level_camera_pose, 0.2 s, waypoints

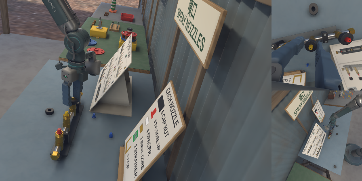R -161 542 837, 1 100 1, 47 -2 88, 38. Base. Camera 1460, 8 48 87, 99 -16 0
R460636459501600501547498588038 B500500500

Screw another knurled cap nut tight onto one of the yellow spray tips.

R460636459501600501547499588020
